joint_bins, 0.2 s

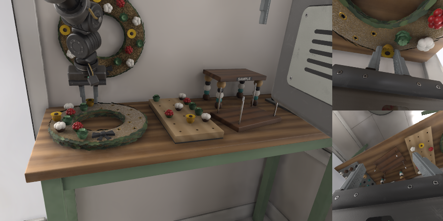R joints 144 -5 -131 104 -33 43 -159, 458 -13 333, 0 0 -100, 0 100 0, 110. L joints 89 46 -116 63 -49 1 122, 666 505 50, 33 6 -94, -18 98 0, 28. Torso joints 742. Camera -120 323 328, 92 -10 -37, -8 -100 5

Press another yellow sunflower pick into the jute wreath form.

127 127 127 127 128 129 127 255 127 127 128 125 128 129 127 43 128
